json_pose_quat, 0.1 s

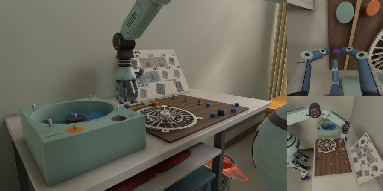R 641 -2 45, -1 0 -100, -89 46 0, 34, tips 0 -25 147, 22 12 147, -21 12 146. Base. Camera -65 481 255, 75 -62 -22, -64 -77 -2
{"arm": {"position": [0.641, -0.002, 0.045], "rotation": [0.004, 0.520, -0.854, 0.000], "gripper": 0.034, "thumb": [0.000, -0.025, 0.147], "index": [0.022, 0.012, 0.147], "middle": [-0.021, 0.012, 0.146]}, "base": [0.000, 0.000, 0.000]}

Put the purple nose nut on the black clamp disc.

{"arm": {"position": [0.639, 0.001, 0.033], "index": [0.022, 0.013, 0.147], "middle": [-0.022, 0.013, 0.147]}}
